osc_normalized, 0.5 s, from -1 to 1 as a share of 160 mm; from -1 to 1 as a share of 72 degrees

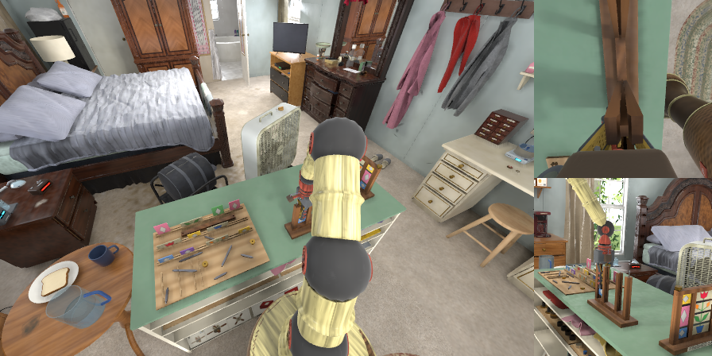R 401 -378 110, -1 1 -100, -97 26 1, 3. Base. Camera 40 135 949, 56 -45 -69, -63 -78 0

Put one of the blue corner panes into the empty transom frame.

[-0.003, 0.000, -0.084, 0.000, 0.000, 0.000, 1.00, 0.000, 0.000, 0.000]
